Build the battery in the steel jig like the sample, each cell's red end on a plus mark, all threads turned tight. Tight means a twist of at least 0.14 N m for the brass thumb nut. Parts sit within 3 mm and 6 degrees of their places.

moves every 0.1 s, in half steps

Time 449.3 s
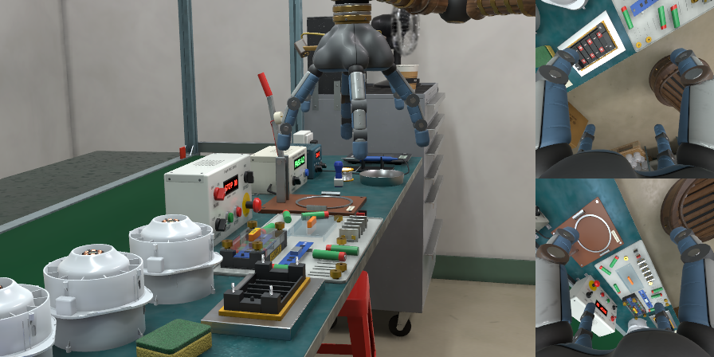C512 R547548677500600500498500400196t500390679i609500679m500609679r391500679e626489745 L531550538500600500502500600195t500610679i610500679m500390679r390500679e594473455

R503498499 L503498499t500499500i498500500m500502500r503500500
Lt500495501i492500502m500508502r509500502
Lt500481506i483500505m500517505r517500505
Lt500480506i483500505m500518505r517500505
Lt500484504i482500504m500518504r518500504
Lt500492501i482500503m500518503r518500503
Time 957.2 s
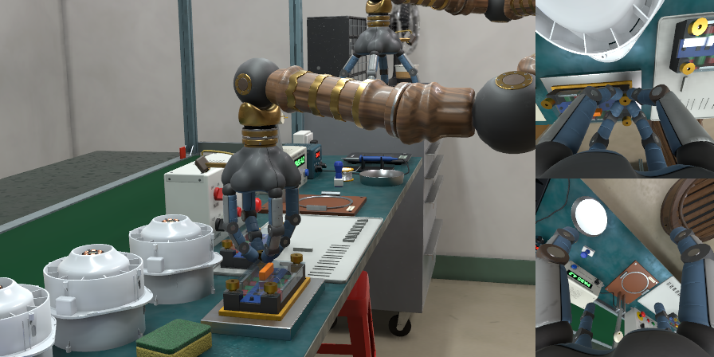C512 R573548744500600500468500405196t500390679i609500679m500609679r391500679e668489785 L493598549500600499469500595016t500518679i518500679m499483679r483500679e580536491

L500498500501596498500t500488495i484501492m501512493r515499493e489466491
L503496499501596498500r514500493
L503498499502596501500i485502492m502512493e489466491
L503498499502596501500t500491495
L501496498500596500500
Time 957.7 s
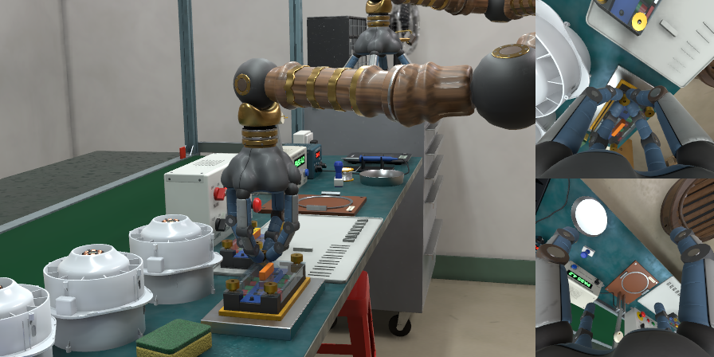C512 R573548744500600500468500405196t500390679i609500679m500609679r391500679e668489785 L493598549500600500550500586014t500517679i517499679m500483679r484500679e578527487

L500498500500594500500e487472499
L502498501500594500500
L503498499500596500500e488474500
L503496499500596500500
L503498499500596500500e490476501
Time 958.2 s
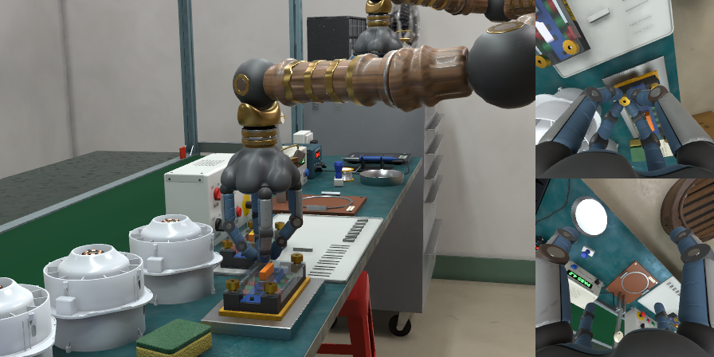C512 R572548744500600500468500405196t500390679i609500679m500609679r391500679e668489785 L493598549500600500600500502014t500517679i517499679m500483678r484500679e577520486

L502498501500596500500
L502498501500592500500i485503492m502512493r513501493
L503496499500592500500e490478501
L503496499500592500500
L503498499500590500500e491480504
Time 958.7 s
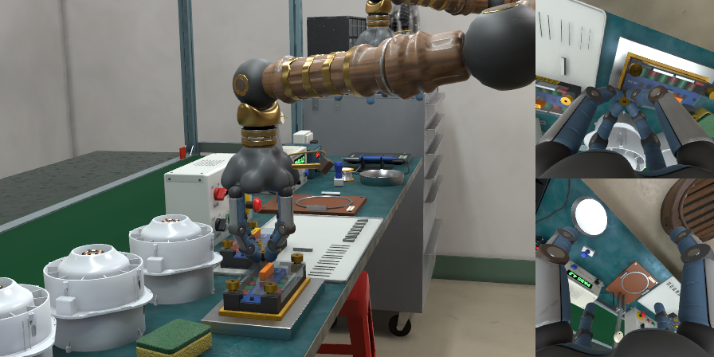C512 R572548744500600500468500405196t500390679i609500679m500609679r391500679e668489785 L493598549500600500564500423014t500517679i517500679m500483678r484500679e575514485

L503498499500590500500
L503498499500592500500
L503496499500592500500e491482504
L503496499500592500500
L503498499500592500500
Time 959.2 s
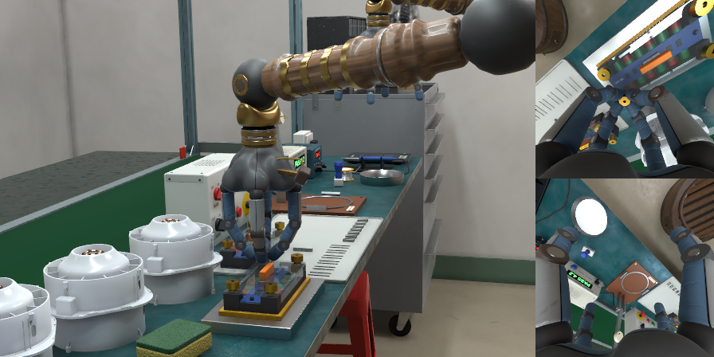C512 R573548744500600500468500405196t500390679i609500679m500609679r391500679e668489785 L493598549500600500489500401014t500517679i517500679m500483678r484500679e574509485

L503498499502590501500e493486503
L503496499502590501500
L501496498500592500500
L501498498499592502500e491486506
L503498499499592502500
